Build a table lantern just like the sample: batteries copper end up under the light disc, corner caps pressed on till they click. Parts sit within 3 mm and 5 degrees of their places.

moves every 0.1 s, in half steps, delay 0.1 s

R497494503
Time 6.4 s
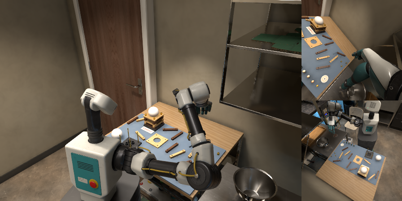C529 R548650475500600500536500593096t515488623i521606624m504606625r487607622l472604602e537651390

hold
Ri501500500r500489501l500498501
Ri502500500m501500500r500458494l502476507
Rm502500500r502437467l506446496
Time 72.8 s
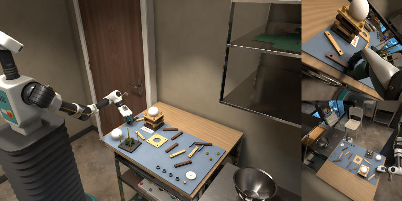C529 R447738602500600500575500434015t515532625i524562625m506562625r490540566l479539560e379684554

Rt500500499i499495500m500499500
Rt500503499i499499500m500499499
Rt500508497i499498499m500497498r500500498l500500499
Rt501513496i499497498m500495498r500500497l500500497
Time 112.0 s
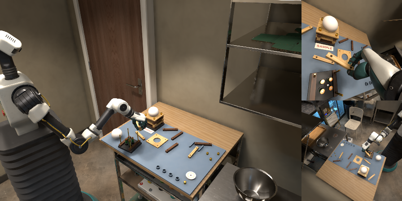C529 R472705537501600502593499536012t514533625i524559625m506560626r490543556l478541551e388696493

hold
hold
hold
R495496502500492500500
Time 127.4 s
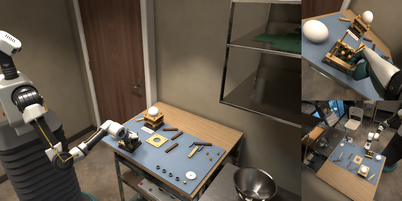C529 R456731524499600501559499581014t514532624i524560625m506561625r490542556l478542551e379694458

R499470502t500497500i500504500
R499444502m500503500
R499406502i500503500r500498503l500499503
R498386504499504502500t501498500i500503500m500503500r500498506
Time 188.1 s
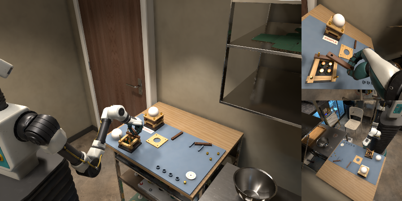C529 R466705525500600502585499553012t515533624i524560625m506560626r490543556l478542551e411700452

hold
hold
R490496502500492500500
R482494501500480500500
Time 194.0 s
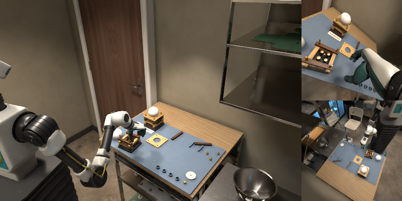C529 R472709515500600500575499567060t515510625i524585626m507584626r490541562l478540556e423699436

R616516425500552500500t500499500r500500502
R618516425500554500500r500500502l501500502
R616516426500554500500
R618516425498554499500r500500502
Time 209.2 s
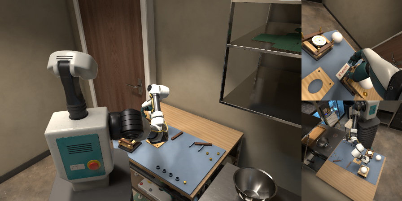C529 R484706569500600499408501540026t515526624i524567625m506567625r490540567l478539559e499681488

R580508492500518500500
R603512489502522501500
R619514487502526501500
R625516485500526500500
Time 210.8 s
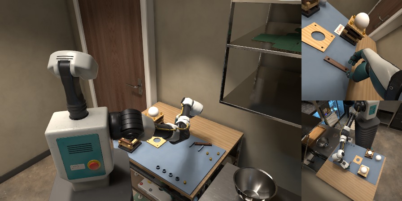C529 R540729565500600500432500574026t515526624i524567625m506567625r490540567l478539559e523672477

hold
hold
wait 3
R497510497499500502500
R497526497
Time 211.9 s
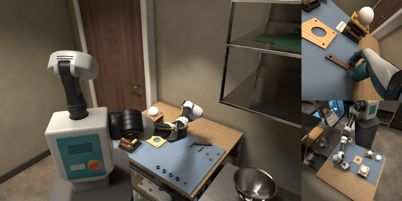C529 R540737564499600500432499574022t515528624i524565625m506565625r490540567l478539559e520672480

Rt500503500i500495500m500495500
R498496495t500503500i500495500m500495500
Rt500503500i500495500m500495500
Rt500501500i500499500m500499500
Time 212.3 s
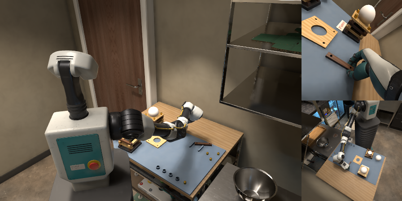C529 R540738565499600500432499574014t515531624i524559626m506559626r490540567l478539559e520672481

Rt500506499i499498499m500498499r500500498
Rt501510497i499496498m500497498r500500497l501500497
Rt501510497m500496498
Rt501511497i499494499m500494498r500500497
Ri499494498r500500497l501500498
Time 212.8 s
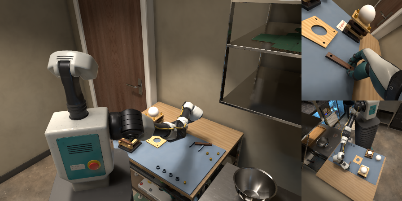C529 R540738564499600500432499574012t515532624i524559625m506559625r490540564l479539557e520672481

Rr500500497l500500498
R498496495r500500497l500500498
Rr500500497l500500498
hold
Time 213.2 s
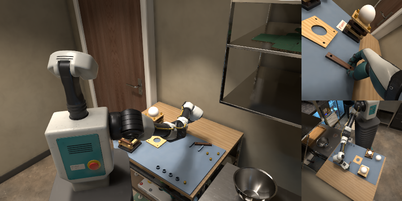C529 R540738564499600500432499574012t515532624i524558625m507558626r490540561l479540555e520672481

R497484497r500501497l500501498
R497462497
R488432497
R472408494i499495499r500501499l500501499
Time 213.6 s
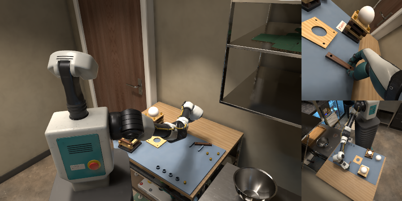C529 R540736564499600500432499574012t515532624i524558625m507558626r490540557l479540552e521673480

R442404488500498500500
R410420482500494500500
R382442481499490502500r499501499l500501499
R368458481499490502500
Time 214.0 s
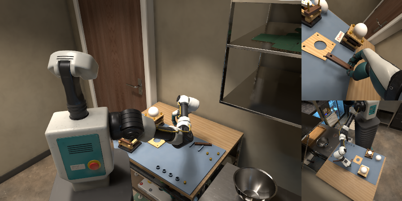C529 R528718562500600500431500572012t515532624i524558626m507558626r490541557l478541551e527675469

R367466480499490502500
R367468480499490502500
R367468480499490502500
R367468480499490502500
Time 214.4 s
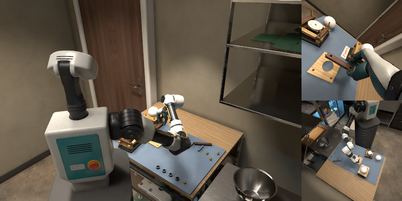C529 R505712559499600500426499568012t515532624i524558626m507558626r490542556l478542551e522681467

R367468480499490502500
R367466480499490502500
R367466480499490502500
R369468479499490502500
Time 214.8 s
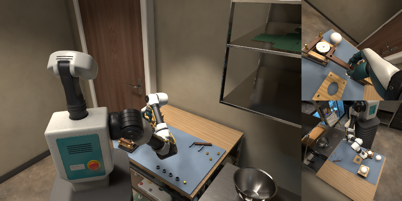C529 R480707556498600500422499563012t515532624i524558626m507558626r490542556l478542551e505691471

R375476480499492502500
R390494482500492500500
R419516486
R456536491
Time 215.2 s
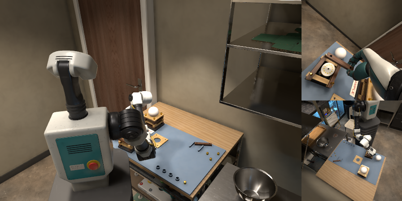C529 R456703553497600500419498558012t515532624i524558626m507558626r490542556l478542551e479697474

R486540496
hold
hold
hold
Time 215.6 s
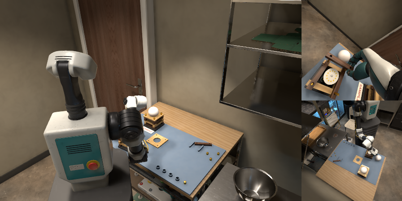C529 R451710552497600499418498558012t515532624i524558626m507558626r490542556l478542551e472699471

hold
hold
hold
R498498499
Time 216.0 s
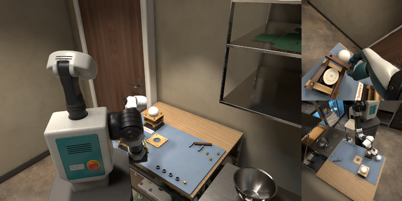C529 R450709552498600499418498557012t515532624i524558626m507558626r490542556l478542551e472699471

hold
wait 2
R498498499
R498502499501498498500
R496506498502498496500
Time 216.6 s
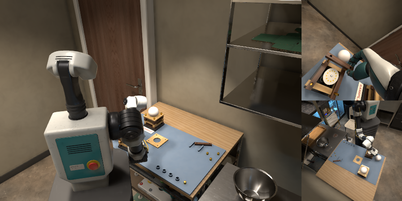C529 R450710552498600500418498557012t515532624i524558626m507558626r490542556l478542551e472699471

R496506498502498495500
R497508497
R497508497
R499510497
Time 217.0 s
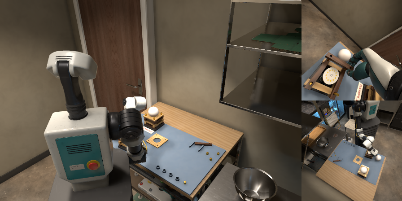C529 R450712552500600501417500556012t515532624i524558626m507558626r490542556l478542551e471699471

R498508499
R498508499
R497508497
R497510497
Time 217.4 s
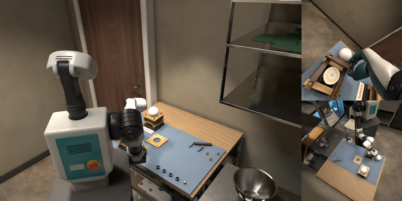C529 R450714552500600500417500556012t515532624i524558626m507558626r490542556l478542551e471699470

R497508497
R497508497
R497508497
R497510497
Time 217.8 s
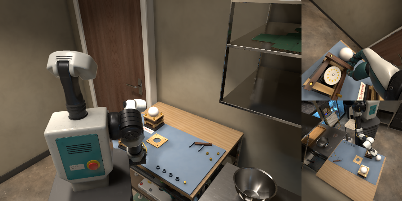C529 R450716552500600501417500556012t515532624i524558626m507558626r490542556l478542551e470700469

R497510497
R499510497
R499508497
R499506497499500502500
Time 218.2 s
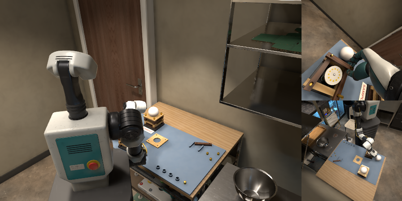C529 R450719552500600500417500556012t515532624i524558626m507558626r490542556l478542551e470700468

R498506499497500503500
R498506499
hold
hold
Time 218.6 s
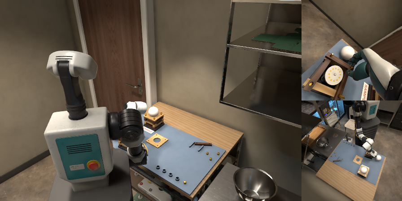C529 R450720552499600499417500556012t515532624i524558626m507558626r490542556l478542551e471700468

Rt501508498i499496499m499495498r500501500
R498496499t501503499i500499499m500498499
Rt500499500i500501500m500501500r500499500
R498490499t500497500i500503500m500503500r500499500
R496476498t500496500i500505500m500505500
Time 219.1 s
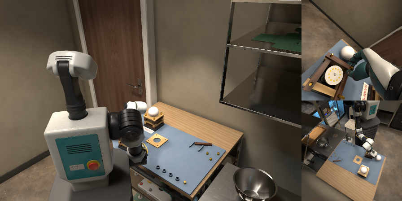C529 R450720552499600499417500556014t515530624i524559626m507559626r490542556l478542551e471700468

R498456499t500495500i500507500m500507500r500498502l500499501
R506438501500502500500t500499500i500505500m500505500r500499506l501498505
R521432503500504500500t499500500i500504500m500504500r500499505l500498504
R554454506500514500500t500501500l501498506
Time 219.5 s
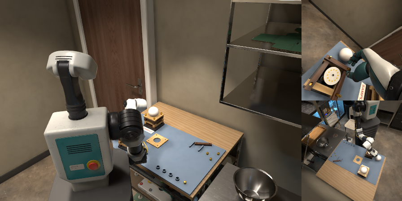C529 R450714552499600499418500557025t515526624i524565626m507566626r490540558l478541552e472699470

R587488512500522500500i500501500r500501504
R604512513500526500500r500500504l501499504
R601518514500526500500r500501503
R578514511500520500500r500500502
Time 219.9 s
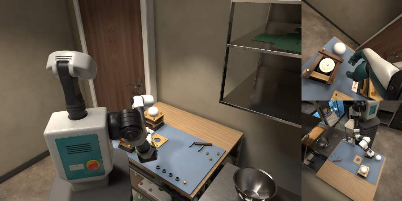C529 R467710555498600499427500568025t515527624i524567626m507567626r490540564l479539559e492697470

R551508507500514500500
R525502502
R509500500501504498500
hold
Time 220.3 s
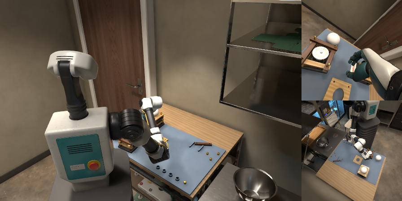C529 R477712556498600499433500574026t515527624i524567626m507567626r490540566l479539559e499695468

R496498498
hold
B498500495
B491501481
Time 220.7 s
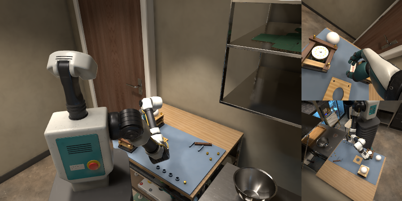C529 R477712556499600499433500574025t515527624i524567626m507567626r490540566l479539559e499695468

B482502463
B476502451
B475502449
B479502458
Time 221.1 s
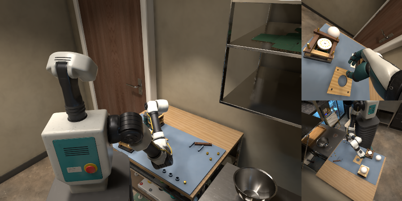C529 R490712545499600499440500580025t515527624i524567626m507567626r490540566l479539559e504695454

B488501475
hold
hold
hold
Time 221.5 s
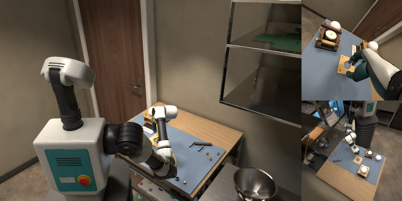C529 R500712532499600500447499585025t515527624i524567626m507567626r490540566l479539559e505695443

hold
hold
hold
hold
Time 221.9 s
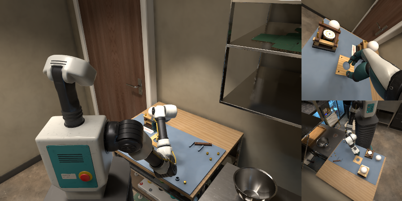C529 R500712534499600499447500585025t515527624i524567626m507567626r490540566l479539559e506695443

hold
hold
hold
R503498499
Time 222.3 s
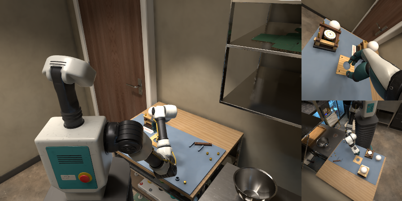C529 R500712534499600499447500585025t515527624i524567626m507567626r490540566l479539559e506695443

R521498496500506500500
R547500497500512500500
R584504498500522500500
R615508498501528498500
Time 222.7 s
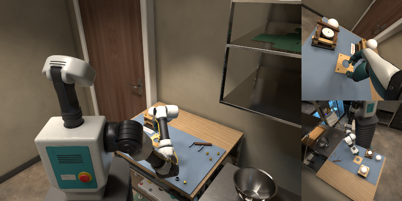C529 R504713534499600499450500587025t515527624i524567626m507567626r490540566l479539559e509694441

R632508497501532498500
R638508495501534498500
R638508495501534498500
R637508497501534498500
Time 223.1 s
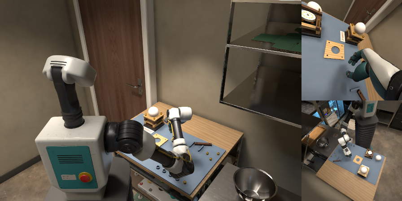C529 R528715533499600499468501595025t515527624i524567626m507567626r490540566l479539559e525686435

R639508498501534498500
R639508498501536498500
R639508498501536498500
R632510497501534498500
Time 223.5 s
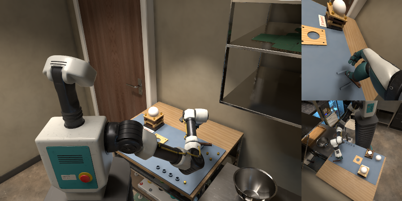C529 R559717533499600499494501600025t515527624i524567626m507567626r490540566l479539559e534676435

R619522498501530498500
R596536496501524498500
R554548497501514498500
R518548499
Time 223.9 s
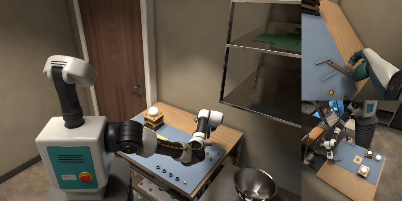C529 R581723532499600500513500599025t515527624i524567626m507567626r490540566l479539559e534672443

R497534501
hold
hold
hold
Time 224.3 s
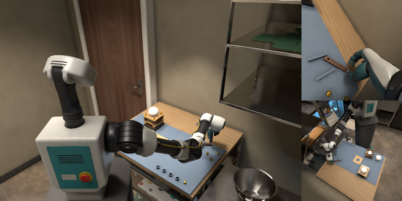C529 R583729533499600500514500599025t515527624i524567626m507567626r490540566l479539559e532673445

hold
R495512496
R495526496501500498500
R495538496
R496536498t500505500i500494500m500494500
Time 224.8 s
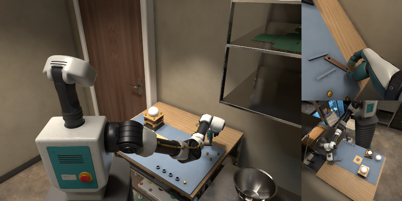C529 R582733532500600500514500599025t515527624i524567626m507567626r490540566l479539559e530675446

R496526498
Rt500505500i500494500m500494500
R497500497t500505500i500494500m500494500
Rt500505500i500494500m500494500
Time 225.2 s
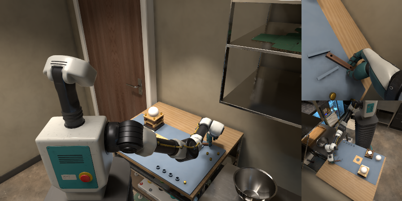C529 R582738533500600500514500599015t515531625i524561626m507561626r490540566l479539559e529675448

Rt500501499i500497499m500498499
Rt500506498i499497498m499497498
Rt501511497i499496498m499496497r500500497l500501498
R497484497t501512497m499495498l501500497
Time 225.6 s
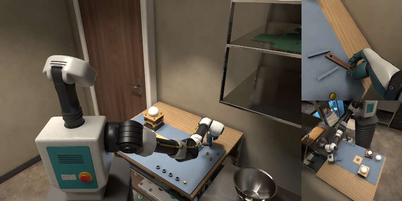C529 R582738533500600500514500599013t515531625i524559625m506559626r490540566l479539559e529675448

R496462498i499495499r500500497l501500497
R487438501m500495498r500500497l501501497
R469426501500496500500l501500497
R437430503500486500500i499494498r500500497l500500498
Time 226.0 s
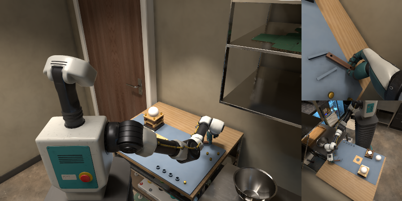C529 R582733533500600500514500599012t515533624i524559626m506559626r490540562l479539556e531675445

R407444503500474500500r500501497l500500498
R382458505499464502500
R370464506501462503500
R364468510501462503500r500501498l500501498
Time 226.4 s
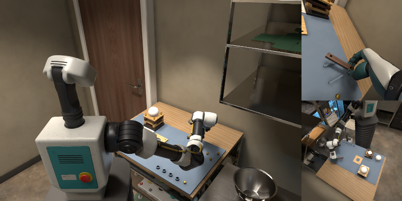C529 R566722534501600500499500600012t515532625i524559626m506559626r490541559l479540553e533677437

R363468509501462503500
R364468510498462504500
R365468508498462504500r499501499l500501499
R363468509499462502500
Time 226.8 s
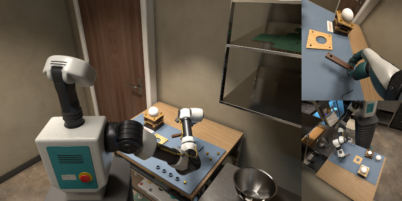C529 R541716536500600501475499597012t515532625i524559626m506559625r490542557l478541551e529682436

R363466509501462503500
R363466509499462502500
R364466510499464502500
R364466510499464502500
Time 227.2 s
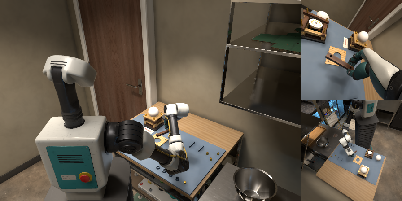C529 R511710538499600500449499586012t515532625i524559626m506559625r490543556l478541551e512690446

R367468509499464502500
R367468509499462502500
R366468506499464502500
R375478506499466502500
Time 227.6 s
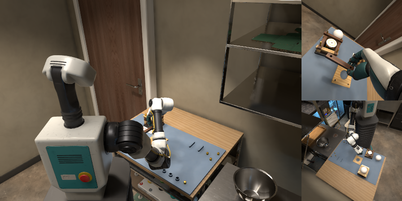C529 R489705540498600500432499573012t515532625i524559626m506559626r490543556l478541551e497693455

R395496506500472500500
R427520503500480500500
R463538499
R488538497
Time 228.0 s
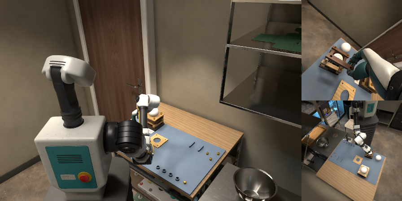C529 R467705541497600499418499558012t515532625i524559626m506559626r490543556l478541551e477693461

R499522497
hold
hold
hold
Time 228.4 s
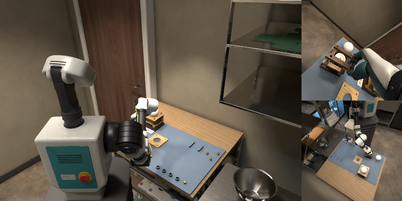C529 R467709541497600499418498557012t515532625i524559626m506559625r490543556l478541551e477694460

hold
hold
R499498497503500499500
R497502497503500497500
R495506496503500497500
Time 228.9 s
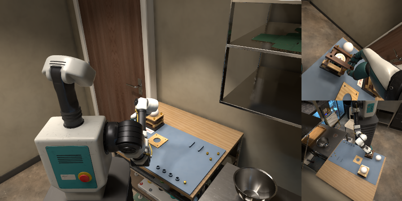C529 R467709541497600499418498557012t515532625i524559626m506559626r490543556l478541551e476694460

R495508496502502496500
R497508497502502496500
R496508498
R498508499
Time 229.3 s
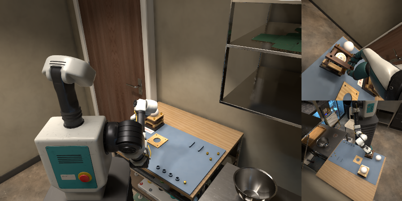C529 R467711541499600501419499558012t515532625i524559626m506559625r490543556l478541551e475695458

R499508497
R497508497
R497510497
R496510498
